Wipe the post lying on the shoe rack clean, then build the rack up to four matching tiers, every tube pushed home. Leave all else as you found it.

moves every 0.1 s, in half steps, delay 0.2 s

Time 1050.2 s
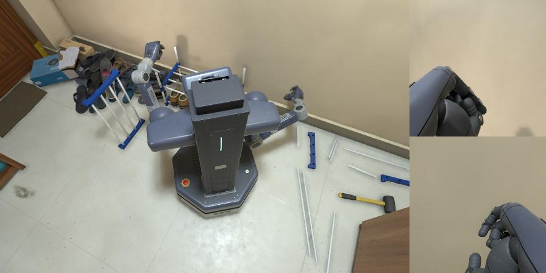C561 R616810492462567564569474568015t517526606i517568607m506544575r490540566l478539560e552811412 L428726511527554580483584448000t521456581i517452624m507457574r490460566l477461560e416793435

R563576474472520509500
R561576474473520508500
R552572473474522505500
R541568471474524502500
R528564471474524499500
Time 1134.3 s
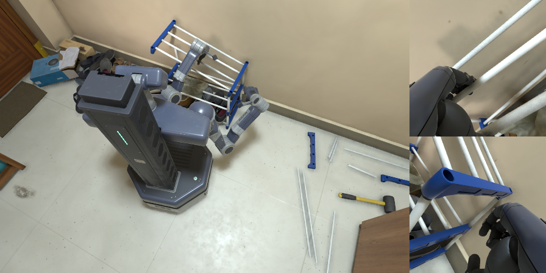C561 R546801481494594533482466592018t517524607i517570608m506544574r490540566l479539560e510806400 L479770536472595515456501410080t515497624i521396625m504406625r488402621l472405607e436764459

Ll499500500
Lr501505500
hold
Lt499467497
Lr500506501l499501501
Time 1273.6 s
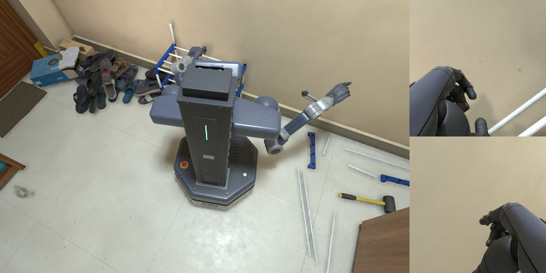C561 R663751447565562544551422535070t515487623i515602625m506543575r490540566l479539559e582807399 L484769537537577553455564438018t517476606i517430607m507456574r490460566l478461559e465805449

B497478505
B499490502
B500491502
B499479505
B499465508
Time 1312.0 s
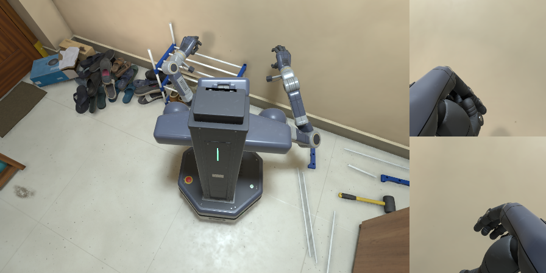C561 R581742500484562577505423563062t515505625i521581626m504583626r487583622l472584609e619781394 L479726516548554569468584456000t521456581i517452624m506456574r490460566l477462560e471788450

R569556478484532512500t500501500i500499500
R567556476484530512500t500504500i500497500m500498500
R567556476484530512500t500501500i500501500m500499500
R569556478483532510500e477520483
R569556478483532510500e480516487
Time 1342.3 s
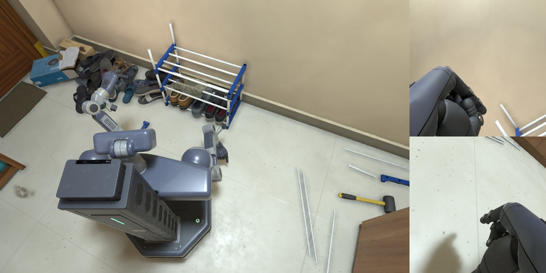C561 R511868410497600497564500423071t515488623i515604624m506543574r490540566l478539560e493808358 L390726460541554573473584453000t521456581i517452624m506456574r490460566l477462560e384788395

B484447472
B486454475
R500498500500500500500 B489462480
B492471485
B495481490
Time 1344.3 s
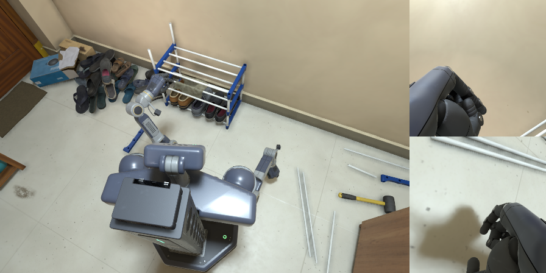C561 R584878385467593516574536444021t517522607i517572608m506543574r490540566l478539560e539808327 L444726451550554567467584457000t521456581i517452624m506456574r490460566l477462560e435788386

R586508445513470488500e498502471
R582506436511472484500t500501500e497502472
R575504430506476481500t500500499i500499499e492502476
R572504426501478479500t500504498i500496498m500500499r500500498l501500499
R565502420499480478500t501501499i500499499m501500500r500500499
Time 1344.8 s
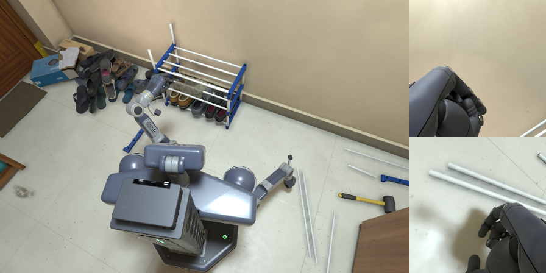C561 R608881371470594519589534471016t517524607i518567608m506543574r490540566l478539560e539809320 L444726451550554567467584457000t521456581i517452624m506456574r490460566l477462560e435788386

R560500417495480476500t500504499i500497499m500500499r500500499l500500499
R552498413490482477500t501501501i500502501m500500501r500500501l500500501
R547498409487486480500l500500501
R541498411486488478500
R536498418487488480500
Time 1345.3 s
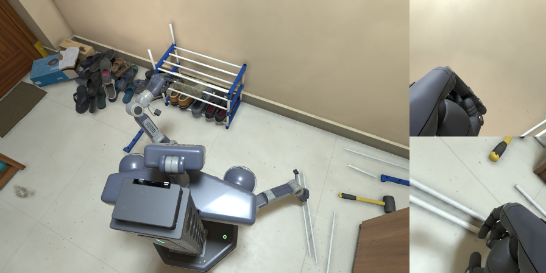C561 R625881347486599510598515488012t517527606i518565607m506543574r490540566l479539559e536809315 L444726451550554567467584457000t521456581i517452624m506456574r490460566l477462560e435788386

R527498437489492486500e492502503
R519498458493496490500e497502510
R508500481496496495500e498502507
hold
hold
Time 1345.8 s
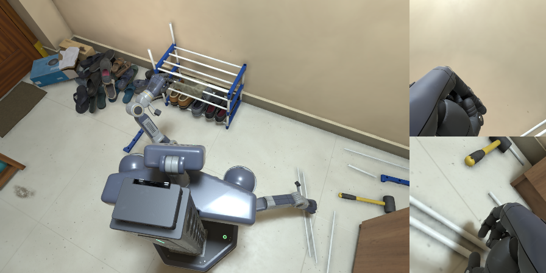C561 R633881330499600500600501495013t518527606i518567607m506543574r490540566l479539560e534810315 L444726451550554567467584457000t521456581i517452624m506456574r490460566l477462560e435788386

hold
hold
R498512501
R498526501
R498542501
R500552503502502499500
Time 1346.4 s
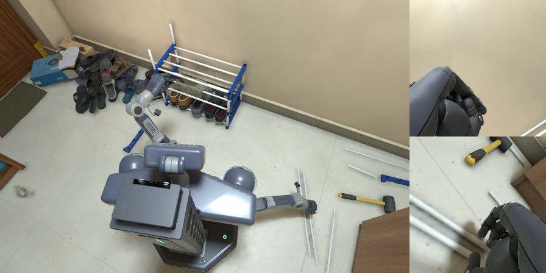C561 R633884330499600500600500496013t518527606i518567607m506543574r490540566l479539560e534810315 L444726451550554567467584457000t521456581i517452624m506456574r490460566l477462560e435788386

R498550501
R498542501
R500528500499500498500
R497520500
R492520499
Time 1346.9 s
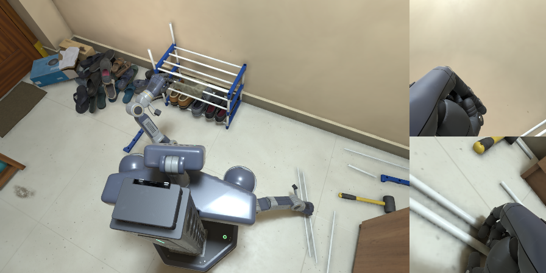C561 R634895330501600500600499495013t518527606i518567607m506543574r490540566l479539560e539809316 L444726451550554567467584457000t521456581i517452624m506456574r490460566l477462560e435788386

Rt500504500i500498502
Rt500505500i500498502
Ri500498502
Rt500503500i500497502
Rt500502500
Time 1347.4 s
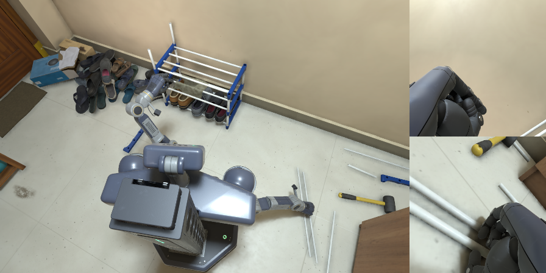C561 R635895330503600500600497495008t518530607i518564606m506543574r490540566l479539560e540809316 L444726451550554567467584457000t521456581i517452624m506456574r490460566l477462560e435788386

Rt500502500i500497501
R487520500t500502500i501496501
Rt500502500
Rt500502500
Rt500502500i500496501
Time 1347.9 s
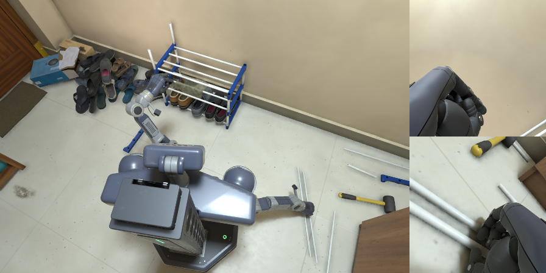C561 R635895330504600500600496495004t518534607i518562607m506543574r490540566l479539560e540809316 L444726451550554567467584457000t521456581i517452624m506456574r490460566l477462560e435788386

Rt500502500i500496500
Rt500502500i501495500
Rt500500499i501495500
Rt500497500
Ri501496500
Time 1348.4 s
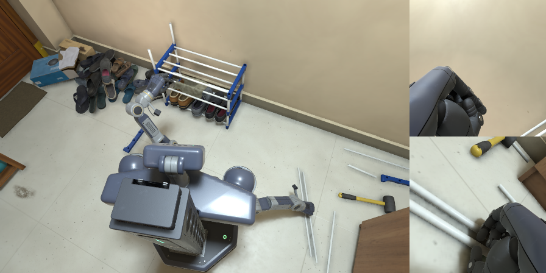C561 R635895330504600500600496495000t518536607i518560608m506543574r490540566l479539560e540809316 L444726451550554567467584457000t521456581i517452624m506456574r490460566l477462560e435788386

Rt500503498i500498499m500500499r500500499l500500499
Rt500505498i500498499m500500498r500501498l500500498
Rm500500497r500500497
Ri500500501r500501498l500500498
Rm500500498
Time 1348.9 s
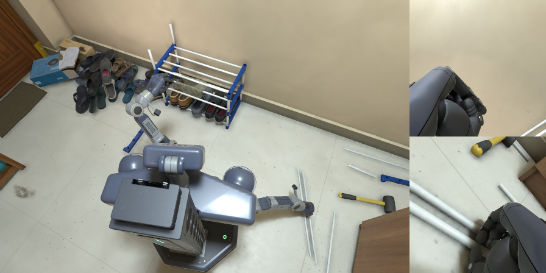C561 R635895330503600500600497495000t518535606i519555605m506543573r490540565l479539559e540809316 L444726451550554567467584457000t521456581i517452624m506456574r490460566l477462560e435788386

hold
Rt500503498
Rt500501499i500500501
Rt500499500i500501500m500500501
Rt500497500i500503500
Rt500496502i499505501
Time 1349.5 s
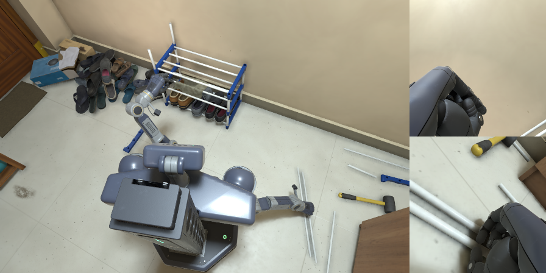C561 R635895330503600500600497495000t518535606i519555605m506543571r490541563l478539557e540809316 L444726451550554567467584457000t521456581i517452624m506456574r490460566l477462560e434788386

Rt500495500i499506502
Rt500493500i498513504m500500501r500499501l500500501
Ri498515505m500500502r500500502l500500502
Ri498515506
Rt500499500i498511505r500500502
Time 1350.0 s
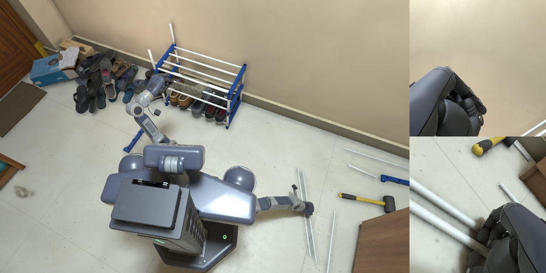C561 R634896331503600500600497495010t517528607i519561603m506543572r490540564l478539558e540809316 L444726451550554567467584457000t521456581i517452624m506456574r490460566l477462560e435788386

Ri498509505m500500501l501500501
Ri498506505
hold
Ri499504505
hold
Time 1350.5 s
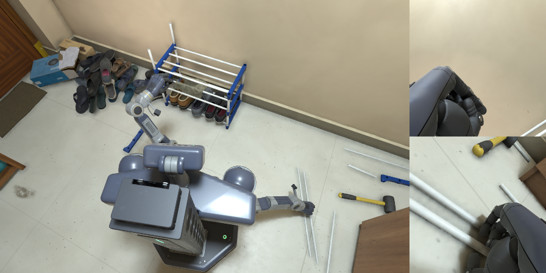C561 R634896331504600500600496495017t517525607i517571607m506543574r490540566l479539560e539809316 L444726451550554567467584457000t521456581i517452624m506456574r490460566l477462560e434788386

Ri499504504
hold
Ri499504504
R490514497
R492506496
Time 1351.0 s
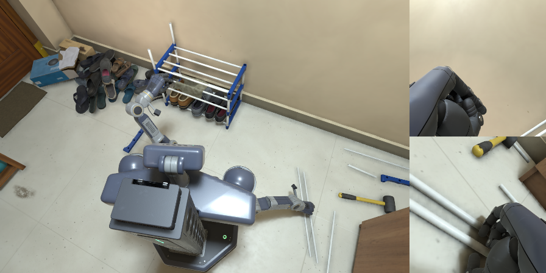C561 R634895331504600500600496495016t517525607i517569608m506543574r490540566l479539560e539809316 L444726451550554567467584457000t521456581i517452624m506456574r490460566l477462560e434788386

R495490496i499503502
R500472497i500499500
R504452499t500501500i501496498
R502444499i501495497
R500450500
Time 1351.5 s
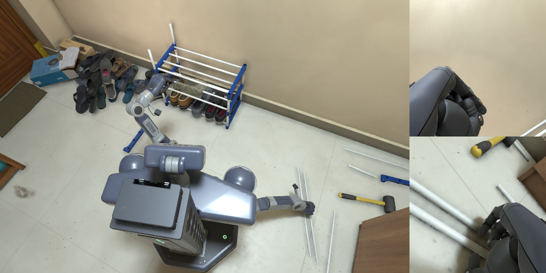C561 R634891330501600500600499495017t517526607i516571611m506543574r490540566l479539560e538809316 L444726452550554567467584457000t521456581i517452624m506456574r490460566l477462560e435788387

R500464500
R500482500
hold
hold
R500512500
